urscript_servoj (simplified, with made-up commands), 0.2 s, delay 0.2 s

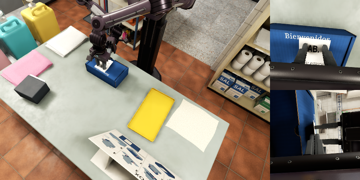R joints 39 41 -107 118 66 -32 -57, 458 -27 952, 91 36 -20, 21 1 98, 0. L joints 110 -3 -129 76 -54 28 -7, 524 -20 947, 0 0 -100, 2 -100 0, 36. Torso joints 770. Base. Camera 998 454 1749, -48 -23 -85, -55 83 9
right: servoj([0.6851, 0.7182, -1.8626, 2.0568, 1.1579, -0.5648, -0.9947])
right: rq_move(254)
left: servoj([1.9179, -0.0561, -2.2510, 1.3327, -0.9503, 0.4866, -0.1213])
left: rq_move(172)
set_torso([0.770])
set_base([0.000, 0.000, 0.0000])

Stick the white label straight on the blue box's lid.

right: servoj([0.6917, 0.7247, -1.8587, 2.0636, 1.1468, -0.5690, -0.9862])
right: rq_move(222)
left: servoj([1.9036, -0.0616, -2.2574, 1.3204, -0.9446, 0.4814, -0.1247])
